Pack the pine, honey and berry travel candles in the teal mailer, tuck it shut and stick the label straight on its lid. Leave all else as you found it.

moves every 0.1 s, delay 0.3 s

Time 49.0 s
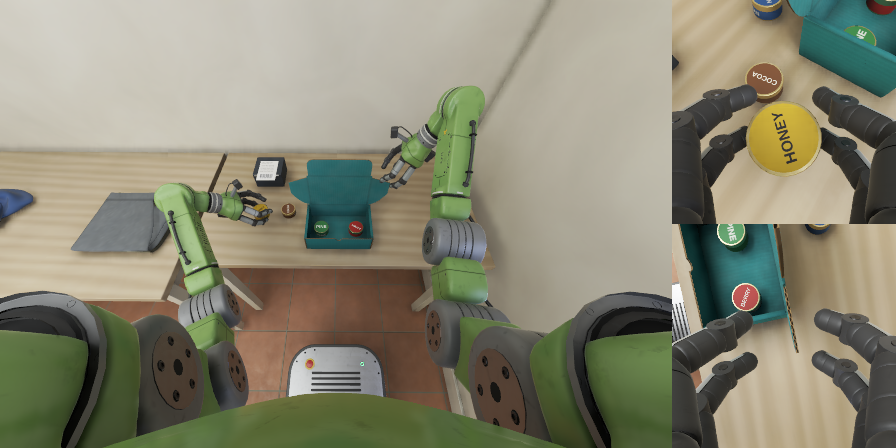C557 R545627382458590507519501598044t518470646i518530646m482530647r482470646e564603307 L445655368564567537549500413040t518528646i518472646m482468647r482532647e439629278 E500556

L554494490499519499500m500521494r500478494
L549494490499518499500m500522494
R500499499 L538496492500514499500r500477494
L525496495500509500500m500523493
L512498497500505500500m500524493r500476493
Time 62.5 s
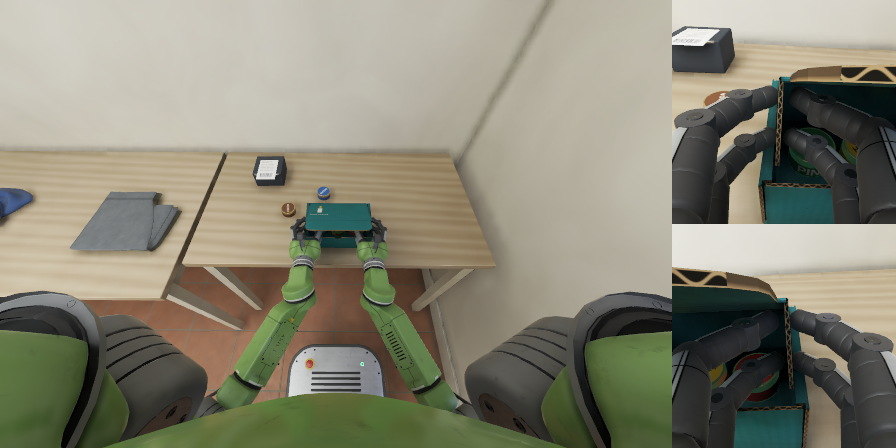C557 R532659357500515599600502500007t519489645i518512646m482513646r482492646e565643226 L481658357499518598600498501006t519511645i518489646m482488646r482508646e446642227 E500556

hold
hold
Rm500498500
Rm500496500 Lm500501501
Rm500496500 Lm500502501
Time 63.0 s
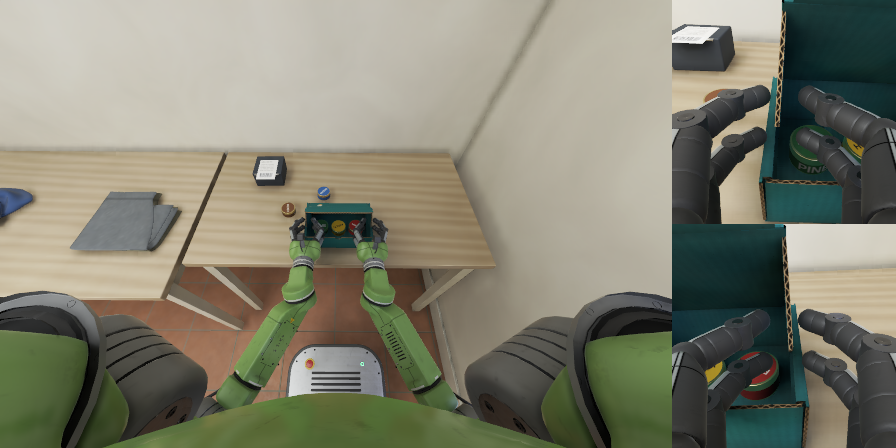C557 R532659356500515599600501500020t519482647i518519646m482522647r482483646e565643226 L481659356499519598600499501020t519518646i518482646m482478646r482518647e446642227 E500556

Rm500496500 Lm500503500
R500500500 Lm500504500
Rm500497499 L500500501
Rm500497499 Lm500504499
Rm500496499 Lm500505499
hold
Lm500505499
R501499498498500500500t500498500i500502500m500498499r500497500 L500498498498500500500t500506500i500495500m500499499r500505500
R503496493494501498500 L499493493495500500500t500511500i500489500m500493499r500511500
R507491484489501495500m500499499 L498485486492500501500m500491499r500510500
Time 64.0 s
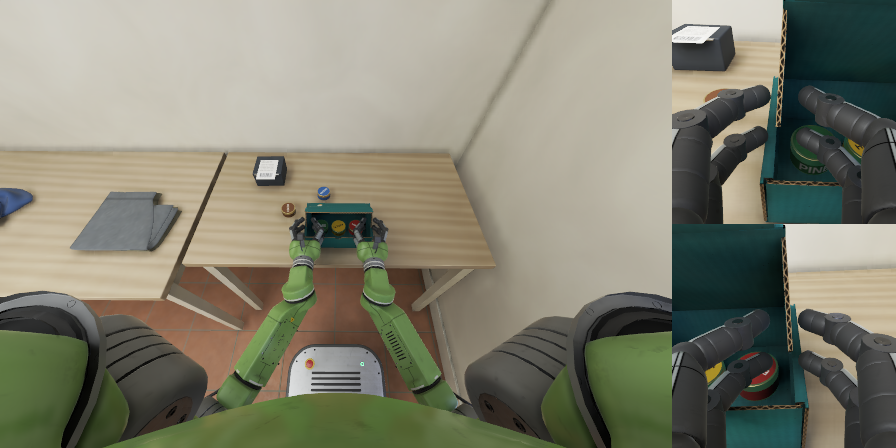C557 R532659357500515599600501500020t519482647i518518646m482519647r482482646e565643226 L481659357499519598600499501020t519518646i518482646m482480647r482518647e446642227 E500556

R512485474482502491500m500501500 L499475478487501503500
R517481472477503490500m500502500 L504469470485503509500
R522480479476506491500 L513468466487507518500
R527483495477507493500e483499519 L521470465490511527500
R530488515479504496500e472505533 L528471467494514535500
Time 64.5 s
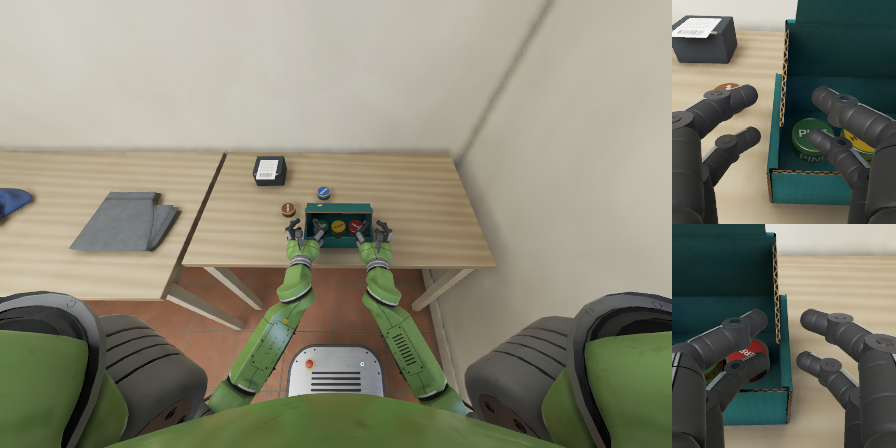C557 R535656351503530595600494498024t519480647i518520646m482518646r482480646e568640222 L480654351499530595600501501040t519528646i518472646m482472646r482528647e444639224 E500556

R530495534482496500500 L532473473496516539500e496498527
R528501547483487505500 L532474484497518540500
R524503552485480508500 L531475496497520540500
R520502555487477510500 L530476508497521539500
R511503553489476509500 L528478515497522537500
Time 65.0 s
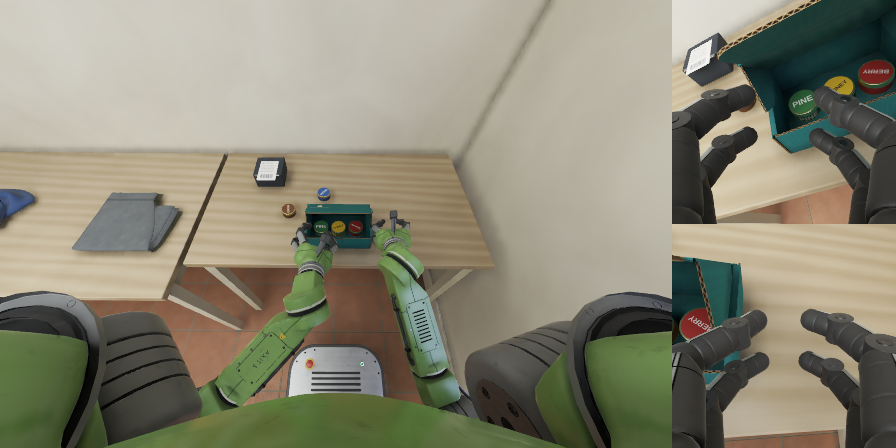C557 R549652352511562578599483499024t519480647i518520646m482519646r482480646e559640233 L492641335498544590586546479042t519529646i518471646m482471646r482529647e438635230 E500556

R497503549492476508500 L526480517497521536500
R481503546495475508500 L522482514498519531500
R468505543498476508500 L515486509499514523500
R460506541501476507500 L508491505499508513500
R456509538502476507500 L503496501500504506500
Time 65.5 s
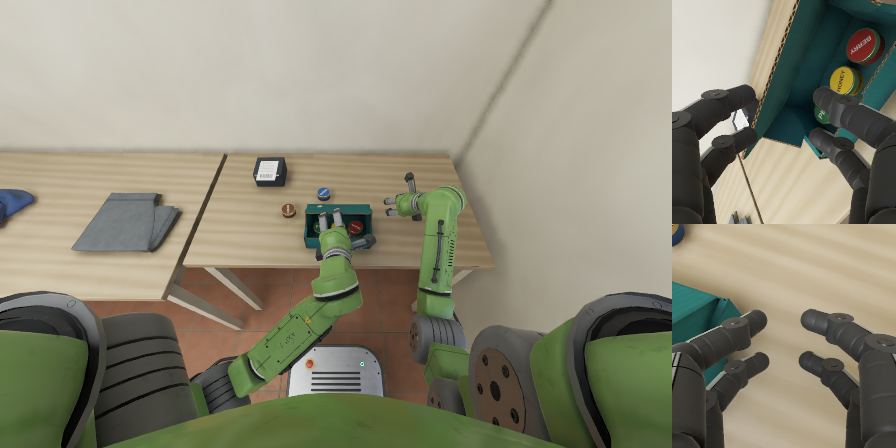C557 R554654378475576559592501539024t519480647i518520646m482520646r482480646e559635270 L506629338499548588527584454042t519529646i518471646m482471646r482529647e452635243 E500556

R455513533504477506500
R453520526506478504500 L499500499500500500500
R452526519508479503500
R453529514508481502500
R458527510508484501500
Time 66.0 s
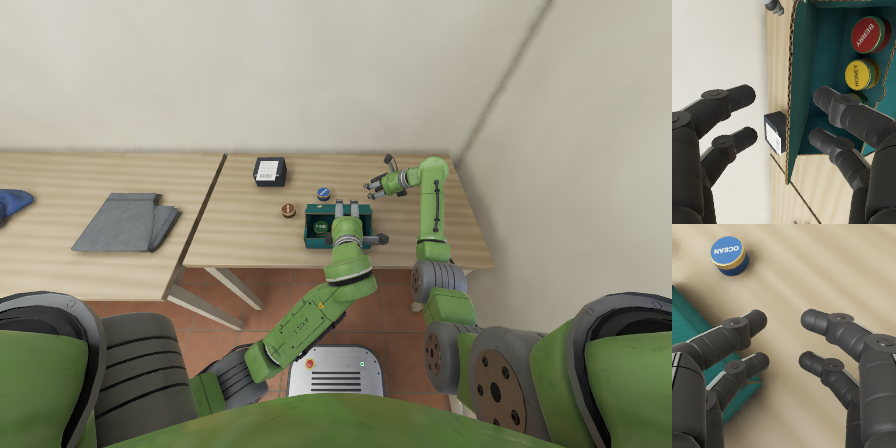C557 R536658398444572541567510574024t519480647i518520646m482520646r482480646e561625296 L511626341500549587499587451042t519529646i518471646m482471646r482529647e458633247 E500556

R468520506506488501500
R480513502504493500500
R490506499502497500500
hold
hold
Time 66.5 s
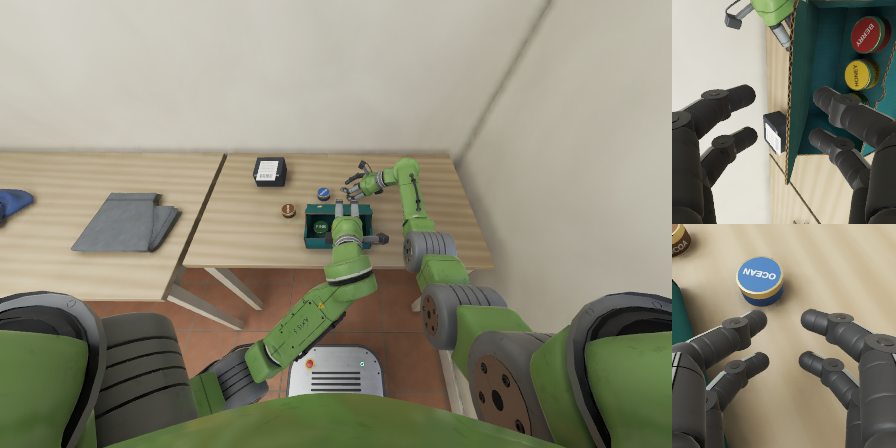C557 R515670406430565530540502592024t519480647i518520646m482520646r482480646e557617311 L511626341500550587500587450042t519529646i518471646m482471646r482529647e458633247 E500556

hold
R499500499
R498500499 Lt500498500i500502500m500502500r500497500
R496501498 L500504503t500496500i500505500m500504500r500495500
R493503496 L500509509t500496500m500504500r500495500
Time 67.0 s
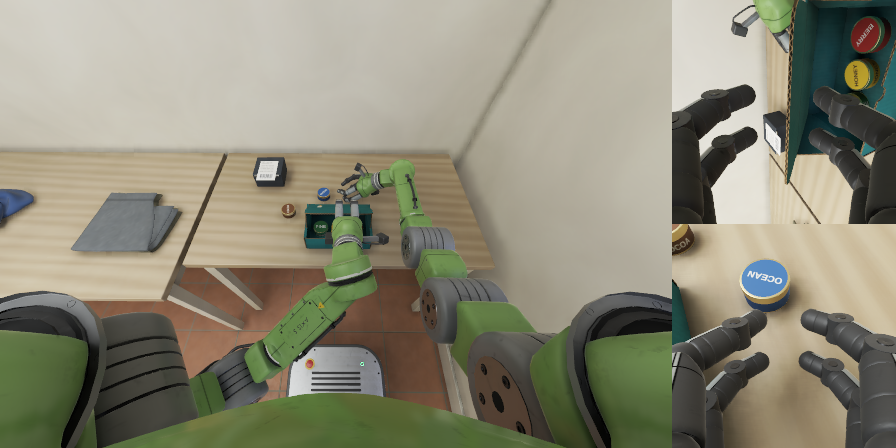C557 R513672406429564529537500593024t519480647i518520646m482520646r482480646e556616312 L511626341500550587500587450042t519529646i518471646m482471646r482529647e458633247 E500556

R490506495 L500515515t500496500i500505500m500504500r500495500
R488507494 L500519519t500496500i500505500m500504500r500495500
R490506494 L500516516t500496500i500505500m500504500r500495500
R494504495 L499510510t500496500i500505500m500504500r500495500
R497501496 Lt500496500i500505500m500504500r500495500
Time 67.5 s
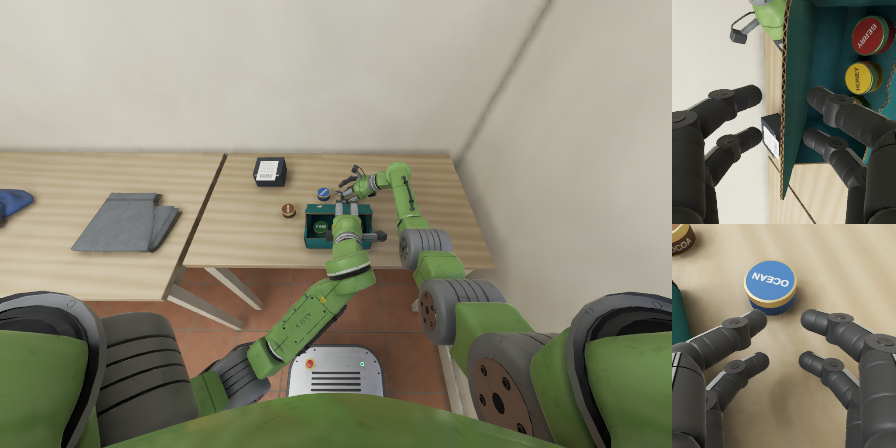C557 R510673405429564529538500593024t519480647i518520646m482520646r482480646e555617311 L511629345500550587500587450033t519524646i518476646m482475646r482524647e458634247 E500556

R499501496 L500501500t500496500i500505500m500504500r500495500
R500500497500499500500 Lt500496500i500505500m500504500r500494500
Lt500496500i500505500m500504500r500494500
Lt500496500i500505500m500504500r500494500
Lt500496500i500505500m500504500r500494499
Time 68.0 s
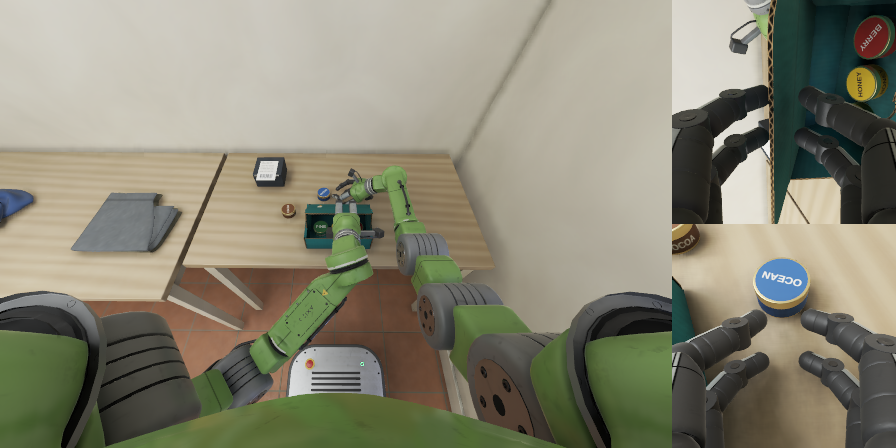C557 R507676403429564529537500593024t519480647i518520646m482520646r482480646e554619309 L511634350500550587500587450018t519517646i518484646m482481646r482516647e459635248 E500556

Lt500496500i500505500m500504500r500494499
Lt500496500i500505500m500504500r500495500
Lt500496500i500505500m500504500r500496500
Lt500496501i500500499m500504501r500501500
Lt500496500i500500499m500504500
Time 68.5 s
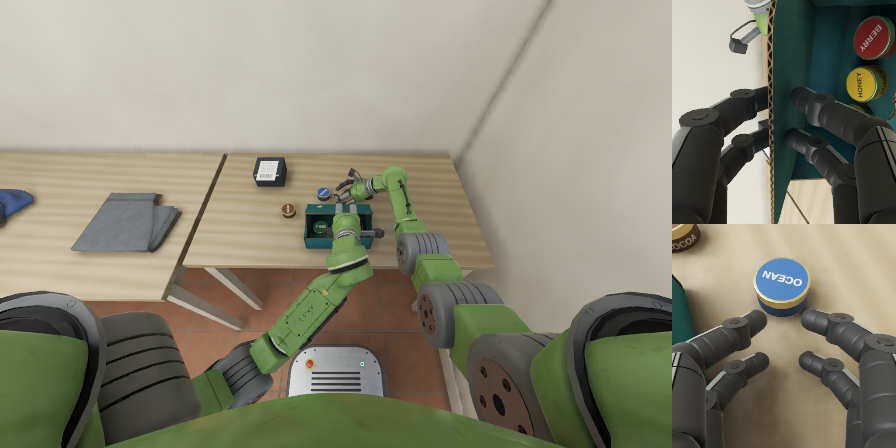C557 R507676403429564528537500593024t519480647i518520646m482520646r482480646e554618310 L511634350500550587500587450005t519511646i518490647m482487646r482508646e459635248 E500556

Lt500498500m500505500
L499500499502500500500t500497499i500504499m500504499r500496499
L499502498505500500500t500491496i500514494m500513494r500486494
L499504496511499500500t500485492i500522489m500521489r500478489
L499507494518499500500t500483491i500525486m500525486r500477487
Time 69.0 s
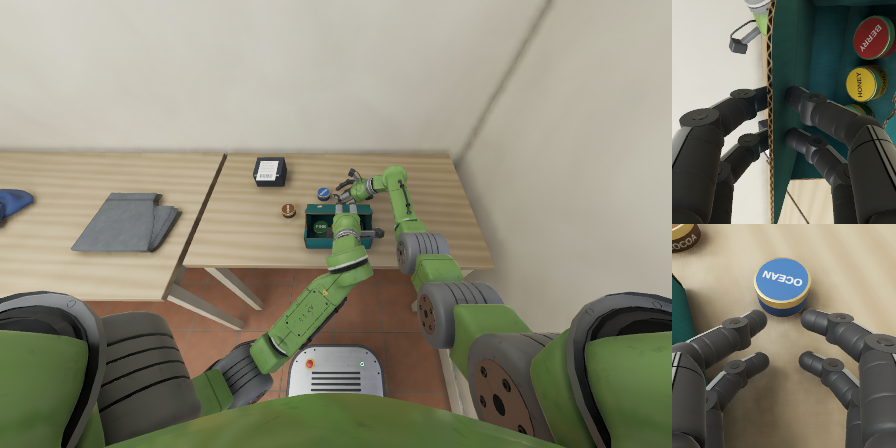C557 R507676403429564528537500593024t519480647i518520646m482520646r482480646e554618310 L511634350500550587500587450001t519507647i518490647m482490647r482509647e459635248 E500556

L499509493523500500500
L499512494525500500500m500525486
L499513497527500500500t500485492i500525486r500479488
L500513501527501500500i500525487
L501514507527501500500
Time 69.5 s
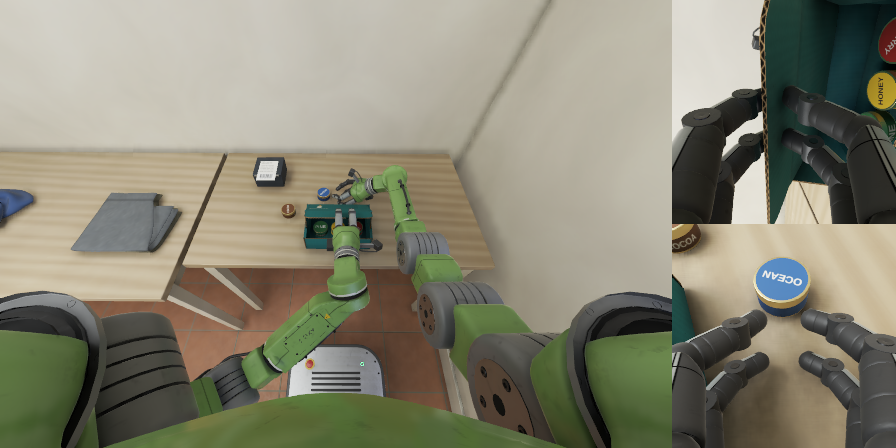C557 R507676403429564528537500593024t519480647i518520646m482520646r482480646e554618310 L511637348499525597500597475000t519505646i518491646m482491647r482505646e453639243 E500556

L501515514524501500500
Rr500497501 L502516518519501500500t500487493i500526485r500481489
Rr500495501 L501515517513501500500t500487493r500480489
Rr500494502 L501511513507500500500
Rr500494501 L501506507i500525487m500525487
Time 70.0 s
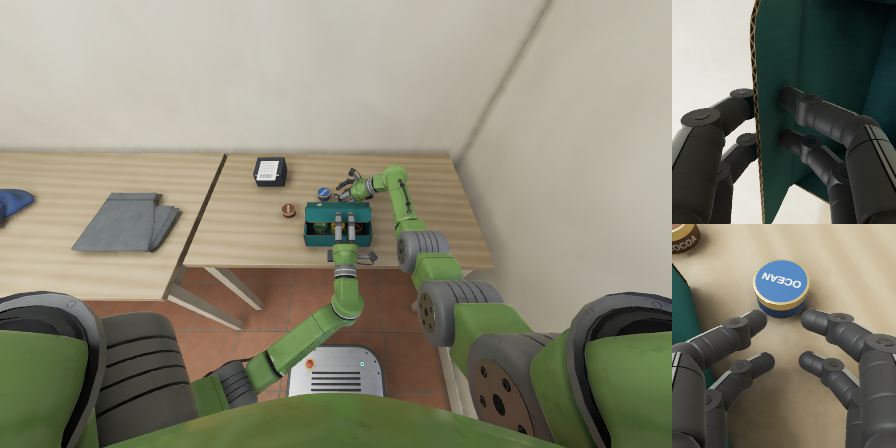C557 R508675404429564528536500593024t519480647i518520646m482520646r482484646e554618311 L511641350499485599500599515000t519503645i518489647m482489647r482503644e451644242 E500556

Rr500493501
Lt500485491i500524488m500524488r500478487
L500502502499501500500
Rr500493500
hold
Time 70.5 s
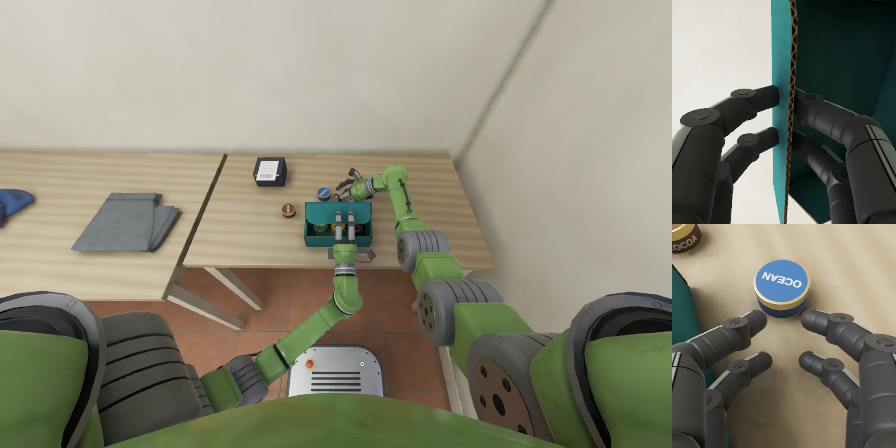C557 R508675403428564528536500593024t519480647i518520646m482520646r482482647e554618311 L511644354499471596500596529000t519504646i518491646m482491646r482504645e455646245 E500556

Rr500493500
Rr500492501
Lt500487493i500520491m500520491r500480489
L500504501498500500500t500494497i500509497m500509497r500491496
L500506502497500500500t500501500i500500501m500500501r500501500
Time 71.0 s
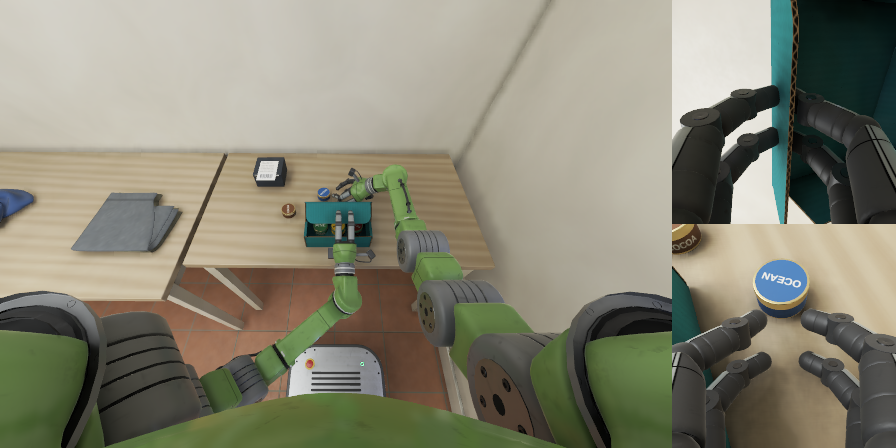C557 R507675403428564528536500593024t519480647i518520646m482520646r482481646e554618311 L511644355500471596500596529000t519504646i518491646m482491646r482504645e455646244 E500556

L500508502496500500500t500501500i500499500m500499500
Rr500493500 L500509502494500500500t500502499i500499499m500499499r500502499
L499509502491500500500t500502500i500500499m500500499r500502500
L499509501488500500500t500505500i500499499m500499499r500505500
L499508500485499500500t500512501i500494499m500494499r500512501
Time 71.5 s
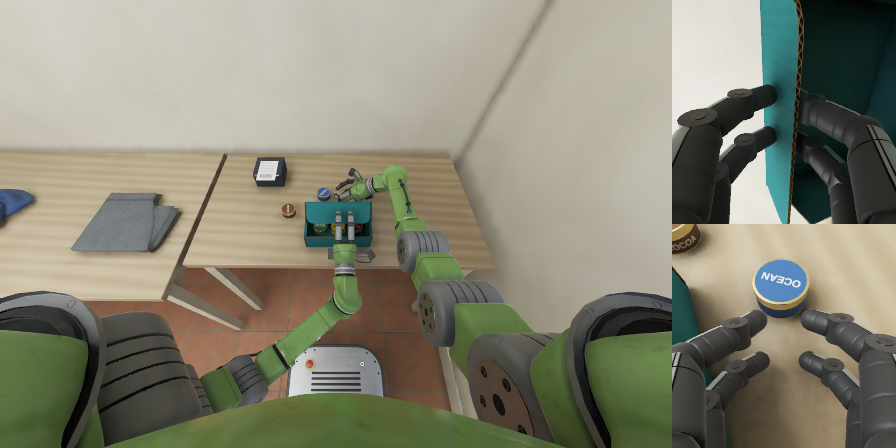C557 R507676403428564528536500593024t519480647i518520646m482520646r482480647e554618310 L511646355499474597500597526003t519506646i518486648m482486648r482506646e455646244 E500556

L499508501482499500500t500519500i500489498m500489498r500517501
Rr500495500 L499507501477500500500i500489497m500489497r500515501
Rr500496500 L499507501473500500500t500508500i500492497
L499506501470500500500m500498498
Rr500497501 L500505501469500500500i500502500
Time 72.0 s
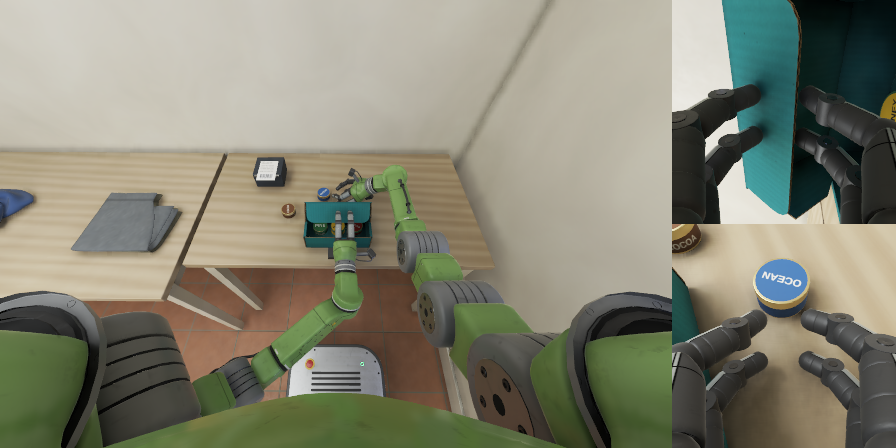C557 R507676403428564528536500593024t519480647i518520646m482520646r482478647e554618310 L511650356498498600500600502034t519522646i518472647m482472647r482519646e453645243 E500556

L501503501473501500500t500499500i500505501m500505500
L501501501479501500500i500506501m500506501
Rr500499500 L500501501487500500500i500507501m500506502
Li500506501m500505501
Rr500501500 Li500505501
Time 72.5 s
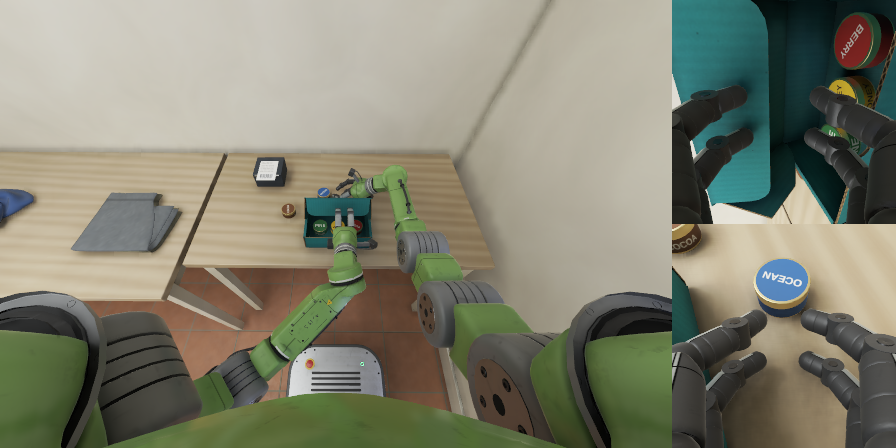C557 R507676403429564528536500593024t519480647i518520646m482520646r482477647e554618310 L511653356499543590500590457044t519526646i518466645m482468645r482525647e456640245 E500556

Li500503501m500502500
Rr500501500 Lm500502501
L500496497495500500500
Rr500501499 L499490493490500500500i500500501m500500501
L499481488484500500500i500499501m500499500
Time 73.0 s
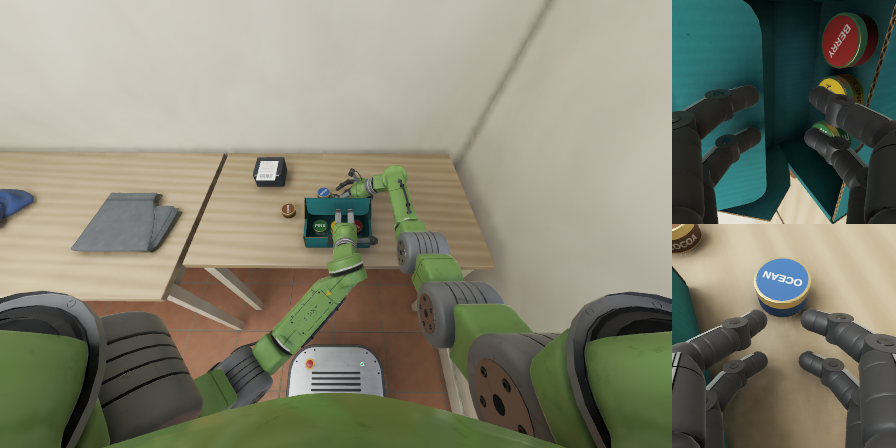C557 R507676403429564528537500593024t519480647i518520646m482520646r482478647e554618310 L511654356499550587501587450036t519526646i518474646m482474646r482525647e458639248 E500556

L499475484479501500500i500498501
L500468484478501500500
L500465487481501501500i500498500
L500462493487500501500i500498500
L499460498492500500500
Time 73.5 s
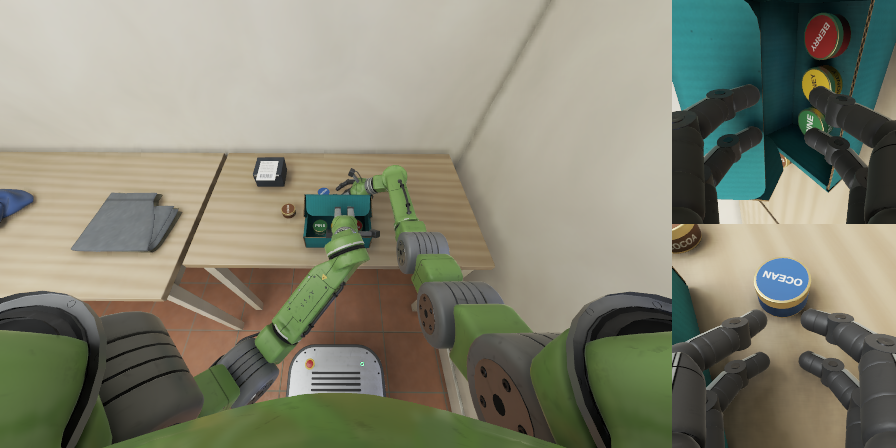C557 R507676403429564528537500593024t519480647i518520646m482520646r482480646e554618310 L510648351500566575501575434036t519526646i518474647m482475647r482525647e462635251 E500556

L499465507497500500500i500501500
L500474515i500502500
L500486520501500500500
Rr500500501 L500495519
L500500512501500500500
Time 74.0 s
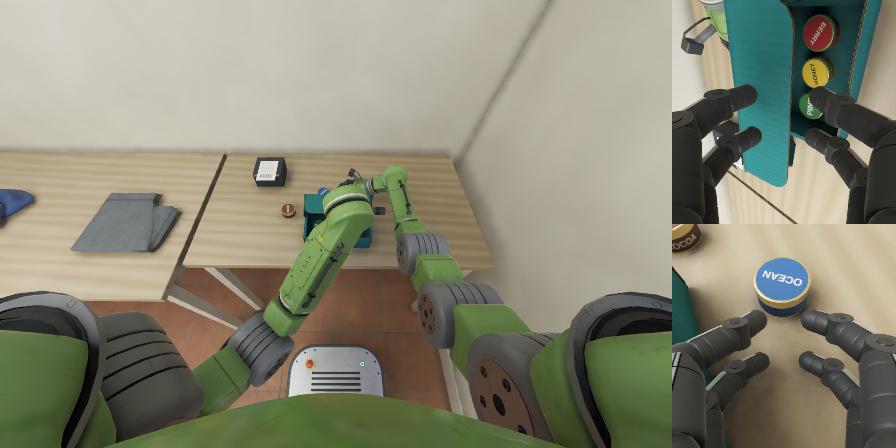C557 R507676403429564528537500593024t519480647i518520646m482520646r482480646e554618310 L510629349500580561500561420037t519526646i518473647m482474647r482525647e470624262 E500556

L499500504
hold
hold
hold
hold
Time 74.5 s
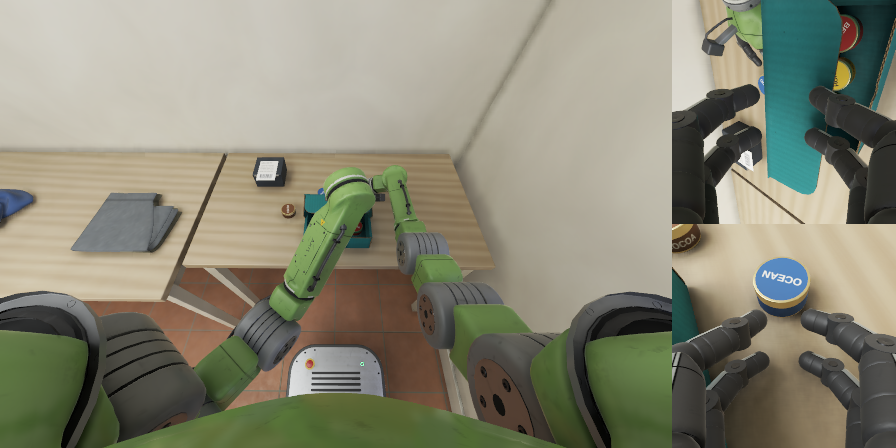C557 R507676403429564528537500593024t519480647i518520646m482520646r482480647e554619309 L510627356500579561500561421036t519526646i518474647m482474647r482525647e473622267 E500556

L500506500
L500513500
L499521500
L499526500498500500500
L499528502495500500500t500501501
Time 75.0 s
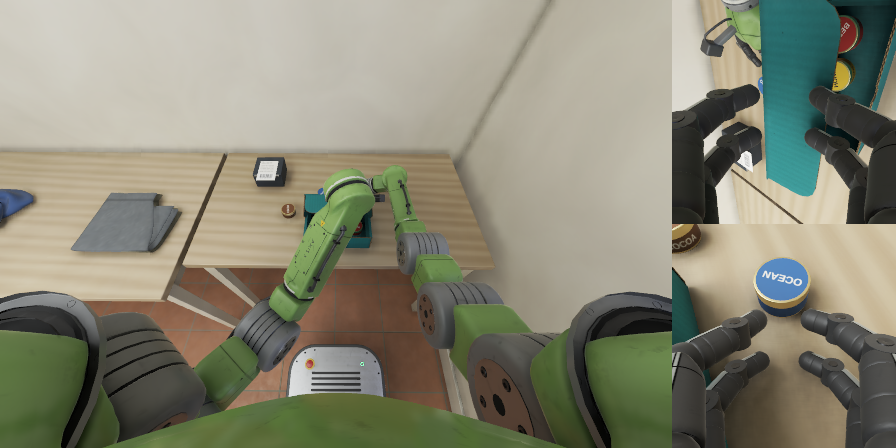C557 R507676403429564528537500593024t519480647i518520646m482520646r482480647e554618310 L510629356500579561500561421036t519526646i518474647m482474647r482525647e472622267 E500556

L500529503492500500500r500501500
L500526505490500500500
L499528505489500500500
Rr500499500 L499525504494500500500i500499500
L499523500500500500500
